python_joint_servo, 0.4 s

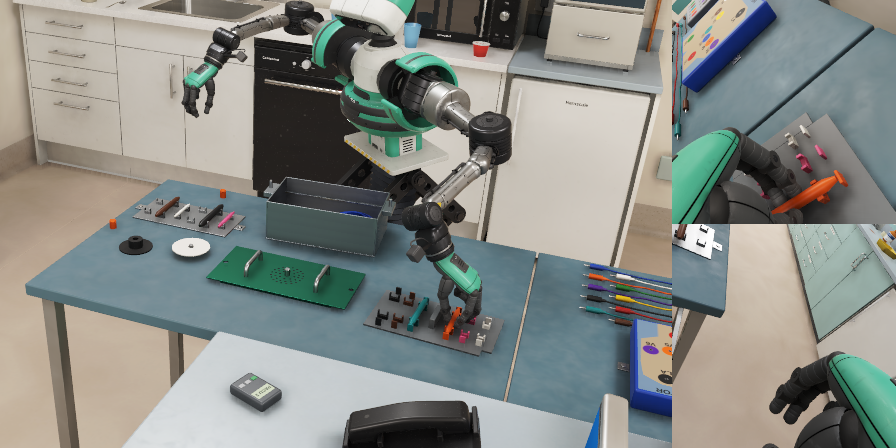R joints 45 97 -38 125 83 -52 20, 448 -330 972, -1 0 -100, 97 26 0, 25, tips 15 27 125, 24 67 126, 6 66 125, -10 40 66, -21 39 60. L joints 116 93 -121 67 63 -89 110, 290 754 874, 4 -6 -100, 67 -74 7, 6, tips 15 -36 124, 24 -57 126, 6 -58 125, -10 -43 56, -22 -42 51. Torso joints 236. Base. Camera 1170 1825 1750, -43 -78 -45, -89 46 6
right.servo_j([0.790, 1.700, -0.655, 2.184, 1.456, -0.901, 0.350])
right.gripper.move(0.025)
right.move_thumb(0.015, 0.027, 0.125)
right.move_index(0.024, 0.067, 0.126)
right.move_middle(0.006, 0.066, 0.125)
right.move_ring(-0.010, 0.040, 0.066)
right.move_little(-0.021, 0.039, 0.060)
left.servo_j([2.022, 1.617, -2.110, 1.178, 1.097, -1.560, 1.925])
left.gripper.move(0.006)
left.move_thumb(0.015, -0.036, 0.124)
left.move_index(0.024, -0.057, 0.126)
left.move_middle(0.006, -0.058, 0.125)
left.move_ring(-0.010, -0.043, 0.056)
left.move_little(-0.022, -0.042, 0.051)
torso.move(0.236)
base.move(0.000, 0.000, 0.000)

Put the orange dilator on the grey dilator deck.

right.move_thumb(0.015, 0.026, 0.125)
right.move_index(0.024, 0.068, 0.126)
left.servo_j([2.023, 1.621, -2.107, 1.185, 1.093, -1.565, 1.926])
left.gripper.move(0.008)
left.move_thumb(0.015, -0.035, 0.124)
left.move_index(0.024, -0.059, 0.126)
left.move_middle(0.006, -0.059, 0.125)
left.move_little(-0.021, -0.041, 0.051)
